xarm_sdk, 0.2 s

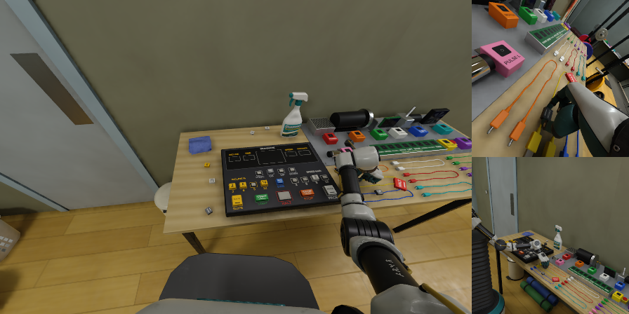R 528 -549 17, 0 0 -100, 24 -97 0, 12, tips 15 27 124, 16 63 125, 6 44 70, -10 40 61, -21 40 56. Base. Camera 77 -1 649, 66 4 -75, 5 -100 0
arm.set_servo_cartesian([528.5, -549.3, 16.6, 179.9, -0.1, 13.8])
arm.set_gripper_position(102)
arm.move_thumb(15.0, 26.6, 124.0)
arm.move_index(16.0, 62.8, 125.5)
arm.move_middle(6.3, 43.6, 69.8)
arm.move_ring(-9.5, 40.4, 61.5)
arm.move_little(-20.7, 39.5, 55.7)
base.move(0.0, 0.0, 0.0)

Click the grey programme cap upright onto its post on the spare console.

arm.set_servo_cartesian([528.7, -550.4, 36.3, 179.9, -0.1, 13.8])
arm.set_gripper_position(0)
arm.move_thumb(16.2, 37.5, 121.5)
arm.move_index(17.3, 52.2, 122.5)
arm.move_middle(6.3, 43.6, 66.8)
arm.move_ring(-9.5, 40.4, 58.5)
arm.move_little(-19.9, 39.0, 54.4)
base.move(0.1, 0.1, 0.0)
